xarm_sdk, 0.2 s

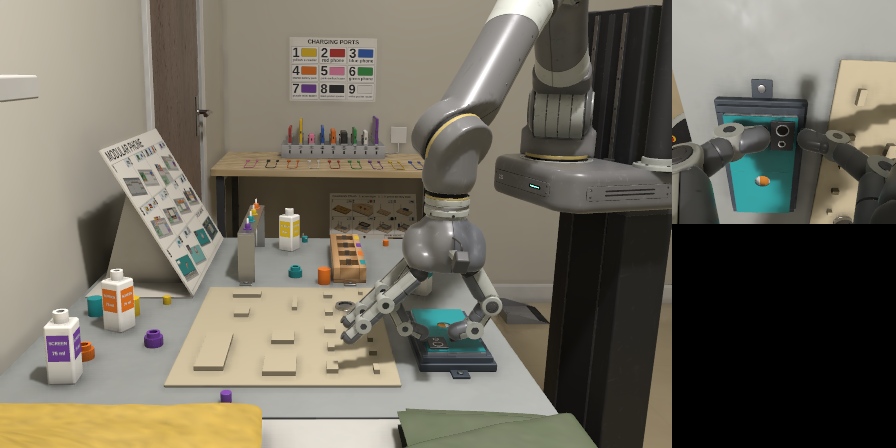R 514 409 42, 1 -1 -100, 96 -27 1, 26, tips 0 -26 158, 30 125 157, 0 23 160, -30 124 158. Camera 914 1213 407, -29 -93 -23, -96 29 2
arm.set_servo_cartesian([514.3, 409.4, 41.8, 179.3, 0.5, 74.3])
arm.set_gripper_position(143)
arm.move_thumb(0.0, -25.6, 158.0)
arm.move_index(30.3, 125.1, 156.6)
arm.move_middle(0.0, 23.2, 160.4)
arm.move_ring(-30.3, 123.5, 158.1)

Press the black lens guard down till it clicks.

arm.set_servo_cartesian([529.7, 397.8, 43.2, 176.7, 0.3, 74.3])
arm.set_gripper_position(208)
arm.move_thumb(0.0, -31.6, 158.0)
arm.move_index(30.3, 124.7, 157.1)
arm.move_middle(0.0, 29.1, 160.4)
arm.move_ring(-30.3, 125.0, 157.3)
